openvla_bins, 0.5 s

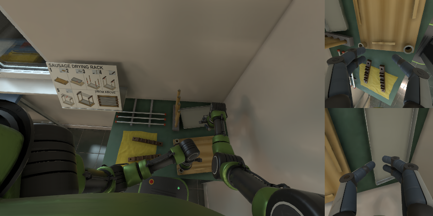R 309 107 1016, -5 15 99, -12 -98 14, 16, tips 0 -17 145, 12 16 146, -12 16 146. L 122 290 850, 2 15 99, -6 99 -15, 59, tips 0 39 145, 12 -38 146, -12 -38 146. Base. Camera 1825, 0 -51 -86

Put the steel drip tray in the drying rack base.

128 127 129 128 128 128 32 128 128 128 128 128 128 128 128 128 128 127 129 128 128 128 121 128 128 128 128 128 128 128 128 128 128 128 128
